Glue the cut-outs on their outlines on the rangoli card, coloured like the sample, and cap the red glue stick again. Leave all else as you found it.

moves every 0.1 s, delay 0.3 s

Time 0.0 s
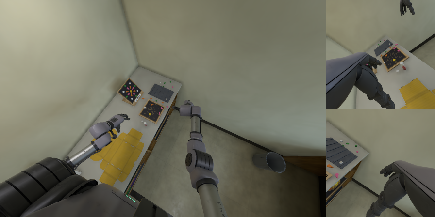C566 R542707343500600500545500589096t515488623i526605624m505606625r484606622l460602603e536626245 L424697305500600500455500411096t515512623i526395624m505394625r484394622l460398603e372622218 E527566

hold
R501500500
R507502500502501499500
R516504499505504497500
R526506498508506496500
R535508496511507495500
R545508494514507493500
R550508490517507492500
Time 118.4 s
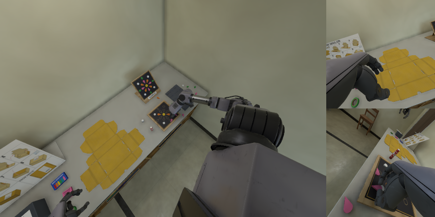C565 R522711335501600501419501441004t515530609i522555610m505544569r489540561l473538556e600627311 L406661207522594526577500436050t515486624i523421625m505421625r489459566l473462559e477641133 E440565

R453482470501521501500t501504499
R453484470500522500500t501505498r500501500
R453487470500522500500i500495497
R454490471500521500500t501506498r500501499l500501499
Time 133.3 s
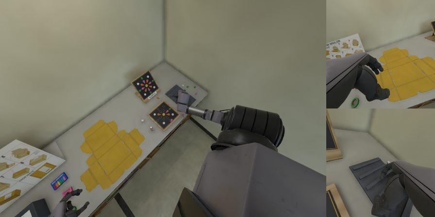C565 R536709379478598505540504591029t516515609i523575610m505543573r489541565l473537559e595636301 L406661207522594526577500436050t515486624i523421625m505421625r489459566l473462559e477641133 E440565

R526506533504517507500t500501500
R516506520503511504500
R507504509501506502500
hold
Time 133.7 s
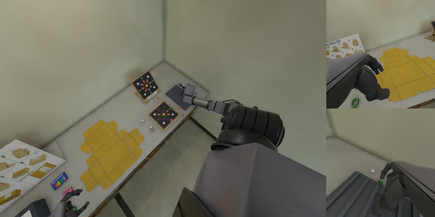C565 R550710398469593519566507575028t515517609i523575610m505543574r489540566l473537559e594632309 L406661207522594526577500436050t515486624i523421625m505421625r489459566l473462559e477641133 E440565

R500501501
hold
hold
hold
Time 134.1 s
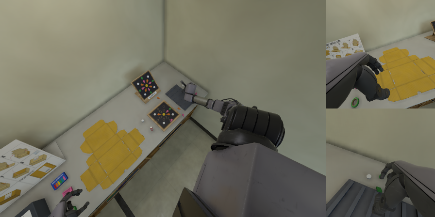C565 R552711401468592522570508571027t515517609i523575610m505543574r489540566l473537559e592632310 L406661207522594526577500436050t515486624i523421625m505421625r489459566l473462559e477641133 E440565

hold
R502499504499497497500t500505500i500496500
R506498509496493493500t500503499i500498499
R510497516494488488500t500505499i499496499m500500498r500500498l500500499
R514498520492484484500t500502500i500498500m500501500r500499500l500501500
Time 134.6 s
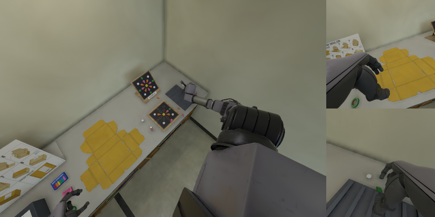C565 R552711401468592521570507571027t515517609i523575610m505543574r489540566l473537559e592632310 L406661207522594526577500436050t515486624i523421625m505421625r489459566l473462559e477641133 E440565

R514500521492484483500t500501500i500498500m500501500r500499500
R513502520493485483500t500499501m500500501r500500501l500500501
R510503515495488487500t500499500i500499500
R506504509497492492500i500500501
